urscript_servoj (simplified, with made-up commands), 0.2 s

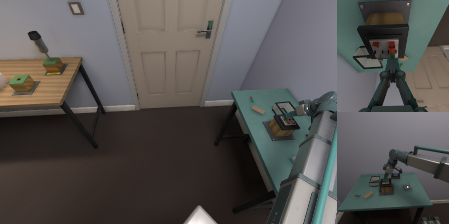R joints -6 91 150 124 18 -74 -47, 841 150 149, 27 32 -91, -77 64 0, 0. Torso joints 650. Base. Camera 7 225 834, 43 45 -78, 72 -69 0
servoj([-0.1053, 1.5921, 0.150, 0.124, 0.3091, -1.2849, -0.8124])
rq_move(255)
set_torso([0.650])
set_base([0.000, 0.000, 0.0000])

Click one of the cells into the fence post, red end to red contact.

servoj([-0.1052, 1.5907, 0.150, 0.124, 0.3093, -1.2835, -0.8130])
set_base([0.000, 0.000, 0.0001])
